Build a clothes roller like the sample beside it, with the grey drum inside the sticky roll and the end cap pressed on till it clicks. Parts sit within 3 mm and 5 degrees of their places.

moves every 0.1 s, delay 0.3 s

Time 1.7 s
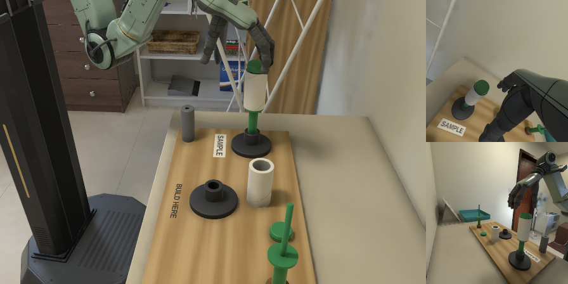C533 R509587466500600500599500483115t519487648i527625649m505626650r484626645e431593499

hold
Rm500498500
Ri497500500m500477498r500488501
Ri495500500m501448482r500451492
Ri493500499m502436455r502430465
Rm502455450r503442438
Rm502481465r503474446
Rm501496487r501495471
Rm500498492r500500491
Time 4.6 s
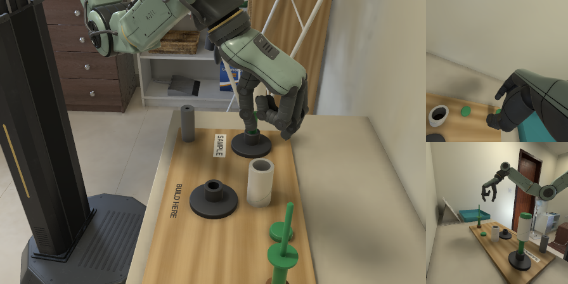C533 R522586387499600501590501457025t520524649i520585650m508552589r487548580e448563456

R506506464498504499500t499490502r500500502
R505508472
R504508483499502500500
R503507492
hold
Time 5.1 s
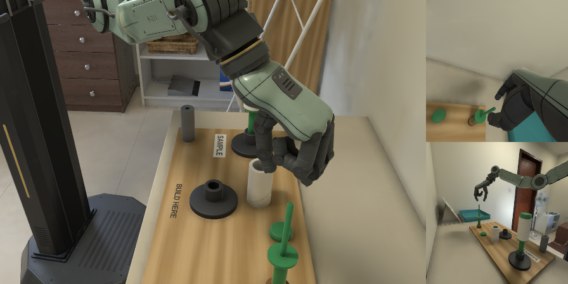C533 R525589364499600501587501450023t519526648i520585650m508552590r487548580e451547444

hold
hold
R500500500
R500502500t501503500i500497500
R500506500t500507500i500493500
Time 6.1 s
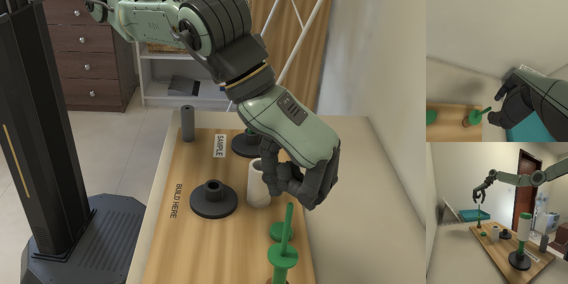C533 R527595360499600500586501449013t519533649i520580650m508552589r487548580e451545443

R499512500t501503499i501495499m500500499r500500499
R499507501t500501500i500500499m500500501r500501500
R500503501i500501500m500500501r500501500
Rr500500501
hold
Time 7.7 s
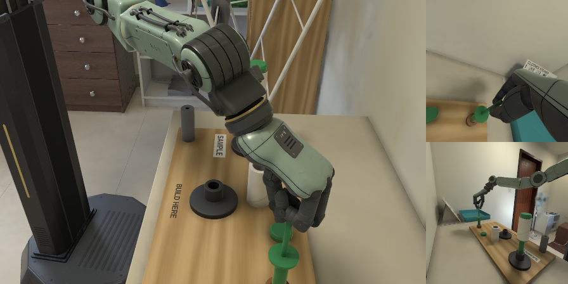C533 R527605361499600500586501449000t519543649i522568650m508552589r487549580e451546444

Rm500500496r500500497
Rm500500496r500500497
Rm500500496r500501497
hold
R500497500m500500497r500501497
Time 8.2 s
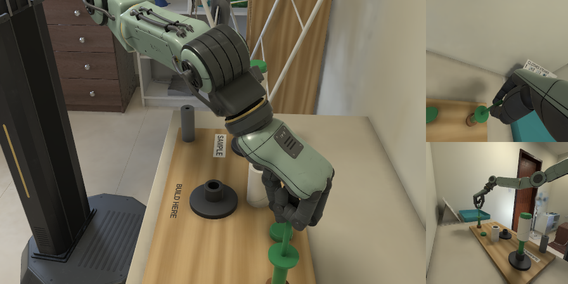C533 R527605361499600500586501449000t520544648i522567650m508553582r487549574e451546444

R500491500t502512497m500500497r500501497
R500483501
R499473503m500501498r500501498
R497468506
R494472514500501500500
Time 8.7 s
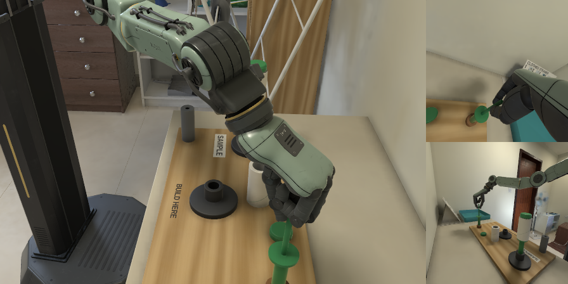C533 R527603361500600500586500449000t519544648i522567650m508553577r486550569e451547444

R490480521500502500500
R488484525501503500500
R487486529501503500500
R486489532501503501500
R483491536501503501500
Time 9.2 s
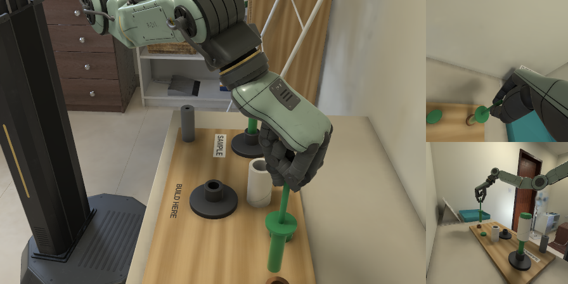C533 R523589368500600499585499447000t520544648i522567650m508554576r486551568e449556450

R482491540501504501500
R481493544501504501500
R479495546501504501500
R479498546501504501500
R479500546501504501500
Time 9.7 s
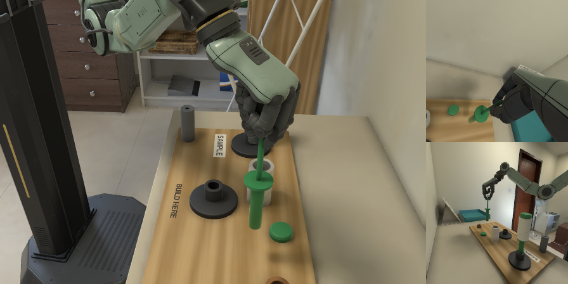C533 R514582390500600499580499440000t520544648i522567650m508554576r486551568e443572463

R480502543501504501500
R483506538502504501500
R486509531502503501500
R490512522501502501500
R494513513
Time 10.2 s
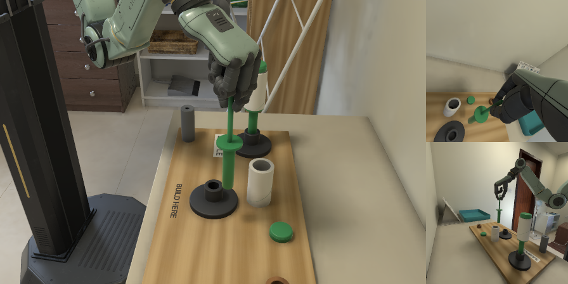C533 R502583414500600499575499434000t520544648i522567650m508554576r486551568e436584478

R498512505
R500510501
R500507500
R500504500
hold
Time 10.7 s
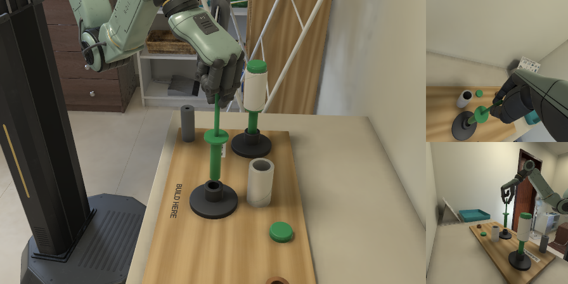C533 R499588420500600500574500433000t520544648i522567650m508554576r486551568e432589485

hold
hold
R499501500
R499503501
R498504501
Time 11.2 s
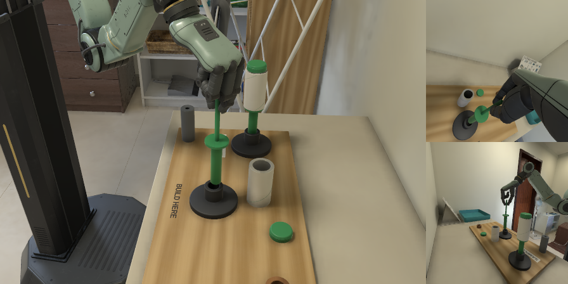C533 R500590420499600500574501433000t520544648i522567650m508554576r486551568e431589485

R498505501
R498504501
R499504501
R500503500
R500503500
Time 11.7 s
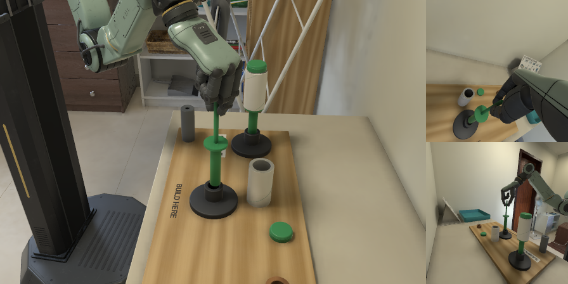C533 R499592421499600500574501433000t520544648i522567650m508554576r486551568e430590487

R500503500
R500503500t503512496r500501500
R500504500
R500504500
R500503501
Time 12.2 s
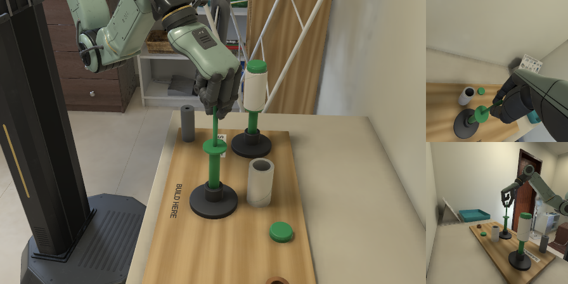C533 R499594421499600500574501433000t520544648i522567650m508554576r486551568e429590488

hold
hold
R499503501
R498506502
R498509502
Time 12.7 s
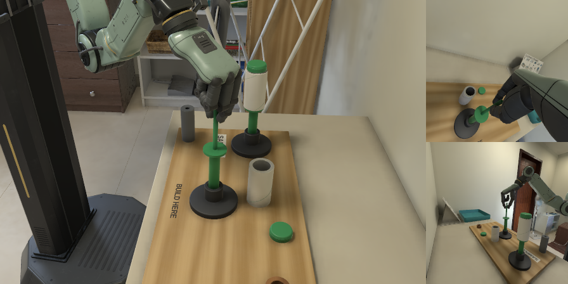C533 R499595421499600500574501433000t520544648i522567650m508554576r486552568e429591488

R498510502
R498510502
R499508501t502509497i501492497
R500505500t500503499i500497499
Rt500499500i500501500
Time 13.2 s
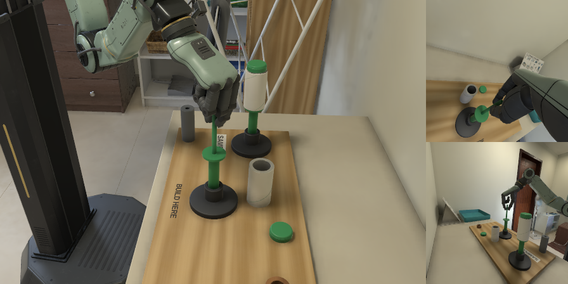C533 R498600422499600500574501433000t520544648i522567650m508554576r486552568e426592491

hold
Rt500499500i500501500
hold
Rt501497500i500503500
Rt500494500i499506500m500499503r500499503
Rt500495500m500497505r500499506
Rm500499509r500499506
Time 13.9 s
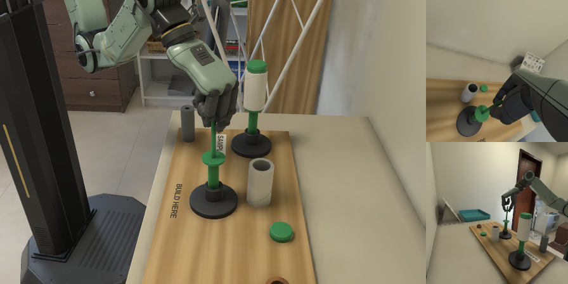C533 R498602422499600500574501433003t520540648i522571650m508554576r486552568e426593492

Rm500498505r500499506
Rt500495502i500508502m500499507r500498504
Rt499480503i499523503m499499523r500498503
Rt500465502i506537502m498530555r500499503
Rt500462499i506536498m498565558
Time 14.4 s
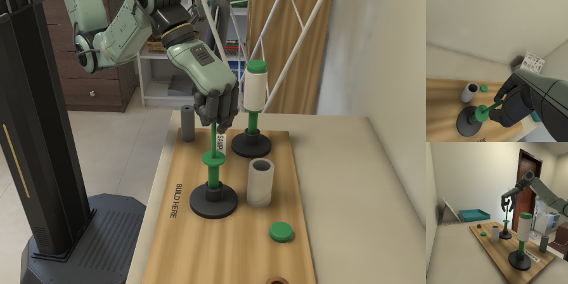C533 R498602422499600500574501433010t520535649i521578651m508551585r487550576e426593492

Rt501470496i507526496m501568537r500500502
Rt500484496i506513496m502542510
Rm502519500
Ri502503499
hold
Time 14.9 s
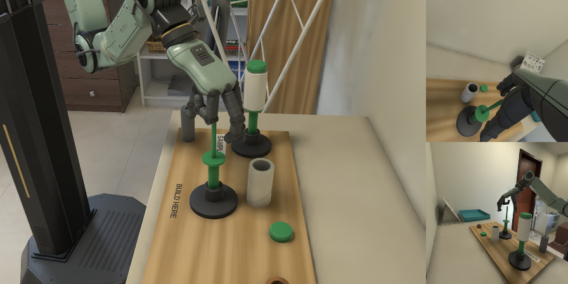C533 R498602422499600500574501433113t520489648i529622650m508619650r487548579e426593492

hold
hold
R500492500t500506501i500499500m500499500
R500482501t500510501i500496500m500496500
R500470501t500512501i500493500m500492500
R499464504t500511501i501494499m500490500
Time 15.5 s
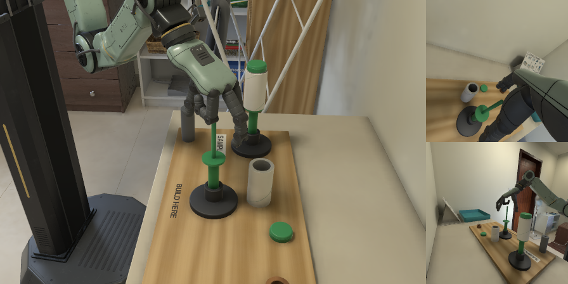C533 R498601422499600500574501433115t519488647i530623650m508625650r487548580e426592491

R496470516500501500500t500511500m500489500
R491483531500502500500t500511500i501495499m500490500
R488497544500503500500t500511500i500493500m500489500
R486508551501503500500t500511500i500490500m500489500
R486515552501503500500t500510500i500490500m500489500
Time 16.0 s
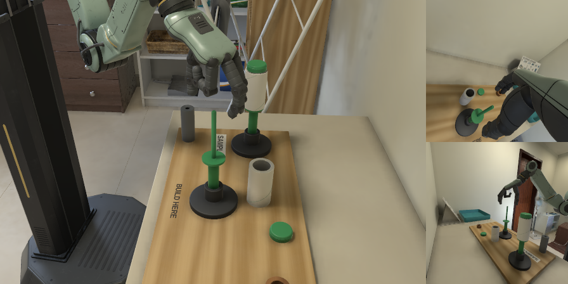C533 R496586427500600500573500432087t519506649i531612650m508612650r487548580e430591489

R486519551501503501500t500509500i500491500m500489500
R486522549501503501500t500501500i500491500m500494500
R486524547501503500500t500501500i500495500m500495500
R487527547501502500500t500502500i500495500m500496500
R488530545500502500500t500501500i500498500m500498500
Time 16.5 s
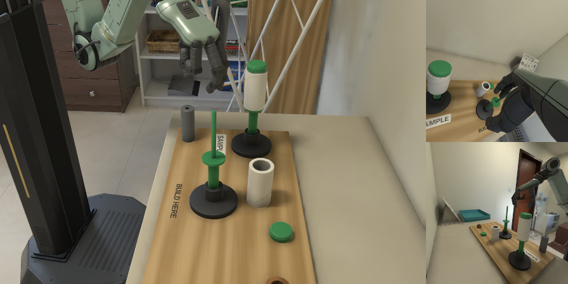C533 R489592454500600500569500428056t519521649i531597650m508595650r487548580e415598510

R488533541500502500500t500506499i500495499m500497499r500500498
R489535537501502500500t500501500i500498500m500499500r500500501
R492533528501502500500i500499500r500500501
R496523515r500500501
R499510505
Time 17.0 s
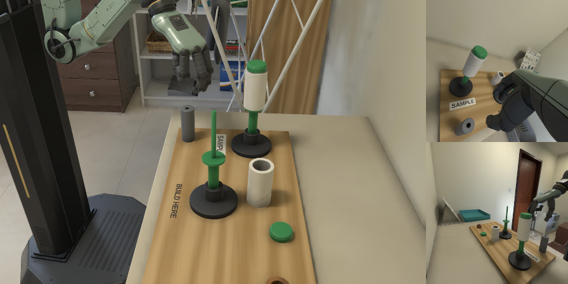C533 R481610480500600499565499424046t519524648i531589650m508590650r487548579e388598523

hold
hold
hold
Rt500501500i500499500
Rt500505499i500497499m500498499r500500499
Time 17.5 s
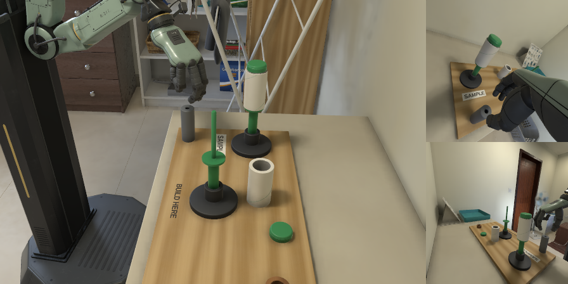C533 R480616484500600500564500423048t519523649i531590650m508590650r487548580e382597524

Rt500502500i500498500m500498500r500499500
Rt500502500m500499500r500499500
Rt500506500i500497500m500497500r500500498
Rt500501500i500499500m500499500r500501500
Ri500498500m500499500
Rt500502500i500496500m500496500
Rt500504500i500495500m500495500
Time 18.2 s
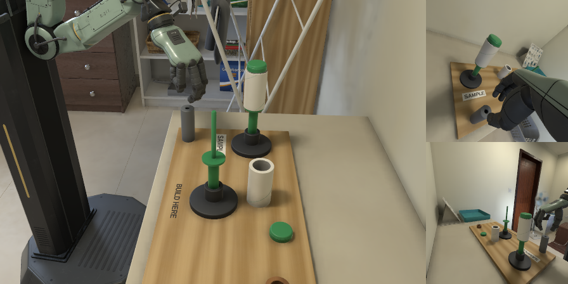C533 R480616484500600500564500423039t519528649i531586650m508587650r487548579e382597524

Ri500495500m500495500
Rt500504500i500495500m500495500
Rt500504500i500495500m500495500
Rt500504500i500494500m500495500
Rt500504500i500494500m500495500
Rt500504500i500494500m500495500
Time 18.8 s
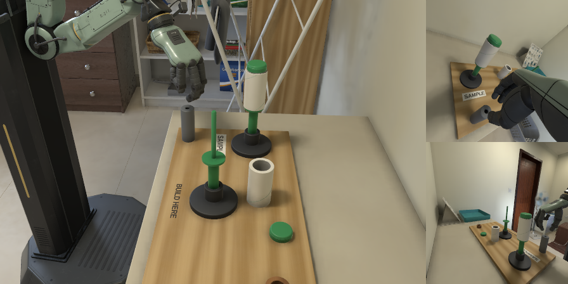C533 R480616484500600500564500423026t520533649i531578650m508579650r487549580e382597524

Rt500504500i500494500m500495500
Rt500504500i500494500m500495500
Rt500504500i500494500m500495500
Rt500505500i500494500m500495500
Rt500505500i500495500m500495500
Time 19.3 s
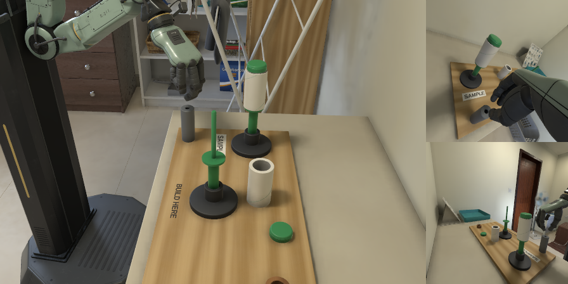C533 R480616484500600500564500423012t520539649i531569650m508571650r487549580e382597524

Rt500505500m500495500
Rt500505500m500495500
Rt499505500m500497500
Rt500501499i500499499m500499499
Rt500505499i499497499m500498499r500500499
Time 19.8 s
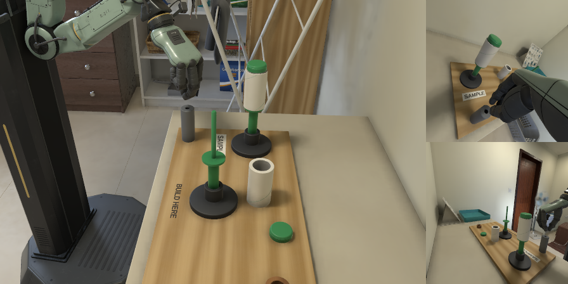C533 R480616484500600500564500423000t520546649i531562650m508563650r487549580e382597524

Rt501509497i499495498m500495498r500500496
Rt501512496i498494498m500494498
Rt500504498i499498499m500498499r500500496
Rt500501499i499499499m500499499r500500497
Rr500500497
Rr500501498
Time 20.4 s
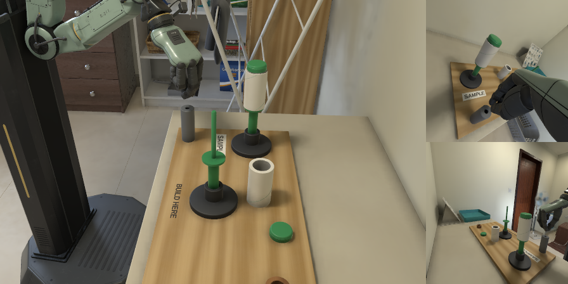C533 R480616484500600500564500423000t520550648i530561650m508561649r487549575e382597524

Ri500499500
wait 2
R500500500500501500500t500501500i500501500m500502500r500500501
R500500500500503500500t500490501i502513501m501513501r500499504
R500501500500506500500t500478501i502522501m501523502r500499506
R500502501500508500500t500476500i501523500m499524500r500499506
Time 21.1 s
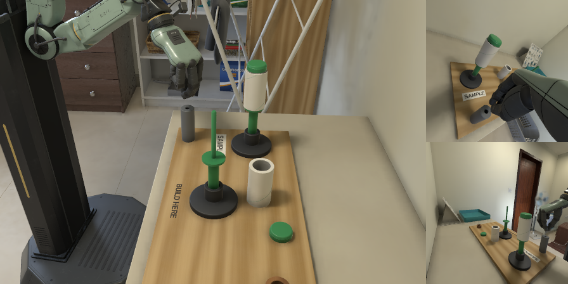C533 R480616484500600500564500423000t520549648i531561650m509561649r487550572e382597524

R500502501500510500500t500483500i499517499m499516500
R500503501500512500500
R500505501500513500500m500503500
R500505502500513501500
R500505502500513501500
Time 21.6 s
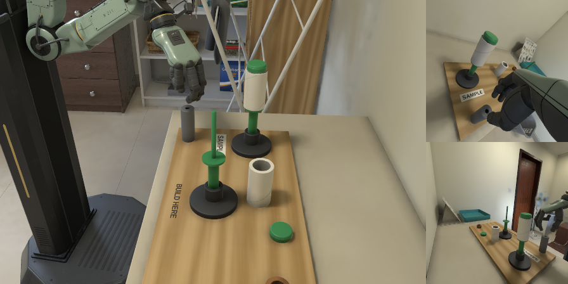C533 R480617485500600500552500415045t520524649i532588650m508588650r487548579e384597522

R500505501500512500500
R500504501500510500500
R500503501500509500500
R500503501500507500500
R500503501500504501500
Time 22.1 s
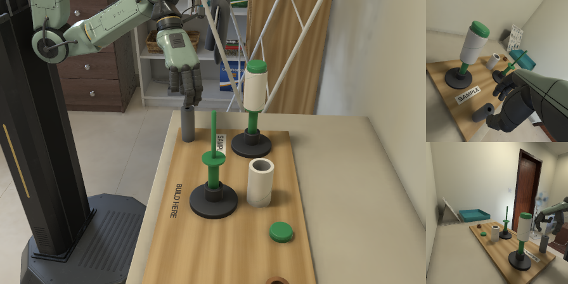C533 R480620485500600500530500405048t519522649i531590650m508590650r487548580e389598520

hold
hold
hold
R500506500t500503500i500497500m500497500
R500513500t500505500i499499500m500498500
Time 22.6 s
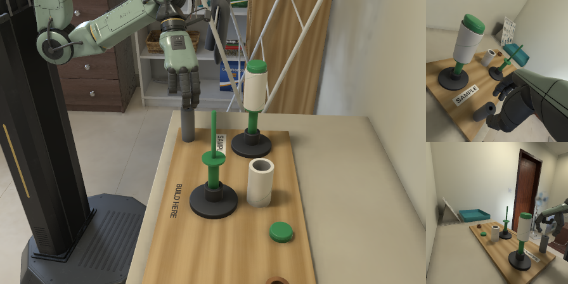C533 R480621486499600500522500402048t519522649i531590650m508590650r487548580e391598519

R501522500t500509499i499497500m500497499r500500498
R501530500t500503500i500498500m500498500r500500501
R500529500t500504500i500496500m500495500r500500501
R500524500t500503500i500496500r500500501
R500517500t500504500i500496500m500495500
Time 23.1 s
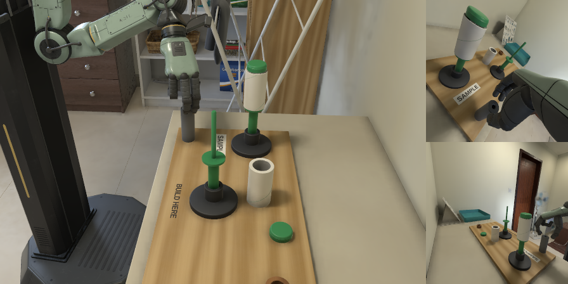C533 R480631486499600500522500402038t520529648i530587650m508587649r487548579e388598519

R499510500t500504500i500496500m500495500
R500504500t500498500i500496500m500501500
Ri500496500m500501500
Rt500504499i500501500m500498499
Rt501511498i500500499m500495499r500500497
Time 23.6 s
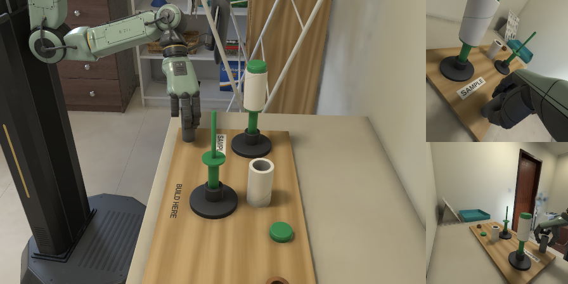C533 R480639486499600500522500402031t520531649i531581650m508581650r487548580e386597520

Rt501510498r500500496
Rt500506499i500498500
Rt500507499i499496500m500495499r500500496
hold
Rt500509498r500500497
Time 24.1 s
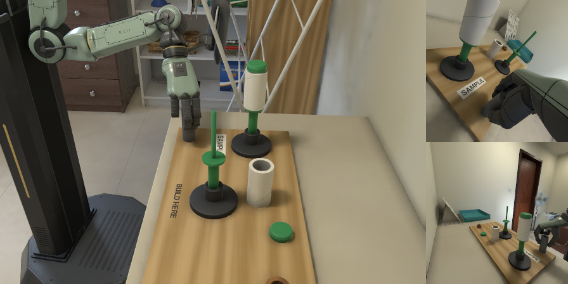C533 R481639486499600500522500402029t520533648i531582649m508581650r487548577e386597520

Ri500496499m500495498r500501497
Rr500501497
Rt501510498r500501497
Rr500501497
R500499500
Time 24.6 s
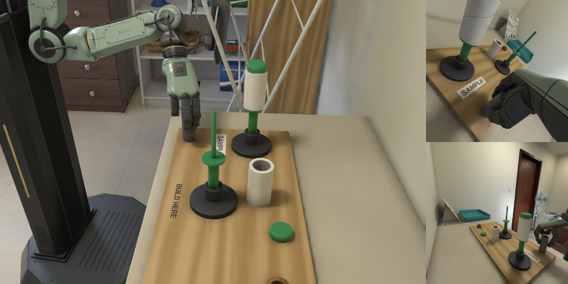C533 R481639486499600500522500402029t520533649i531581650m508580650r487549572e386597520

R500494499t500511498i499496499m499494499r500501498
R501486497i499495499r500502499
R503474491500498499500
R504466484500495500500t501511497m500494498
R506461476500493500500t501512497
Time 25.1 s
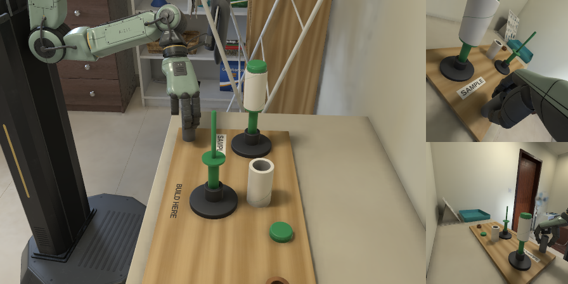C533 R481636485500600500522500402028t520533649i530581650m508580650r487551568e386598520

R509460471500492500500
R509461469500492500500m500493497
R509461467500491500500
R509463466499491500500
R510464466499491500500
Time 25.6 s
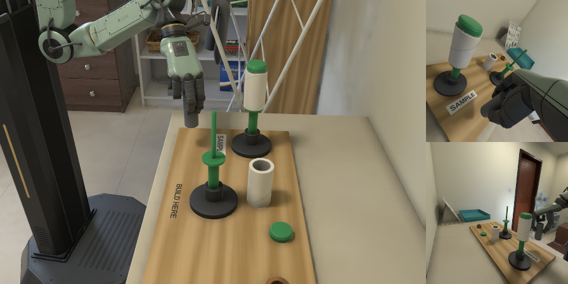C533 R484617474500600500533500406028t520533649i530581650m508580650r487552568e397599520

R510464465500490500500
R510464464499490500500
R510465464499490500500
R510467464499490500500
R511467462499490500500
